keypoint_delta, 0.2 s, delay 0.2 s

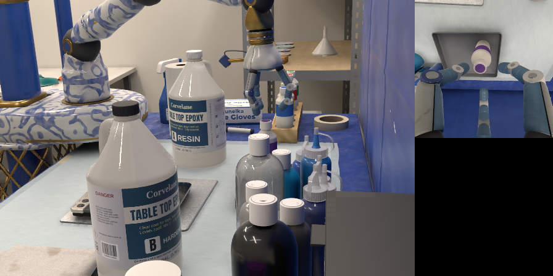R 125 309 1245, 5 100 -4, 67 0 74, 57, tips 0 -37 147, 32 18 147, -31 18 146. Base. Camera 503, -1 29 96, 100 5 0

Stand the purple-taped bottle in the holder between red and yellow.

R498502493498501495504501502t500500500i500500500m500500500 B500500500
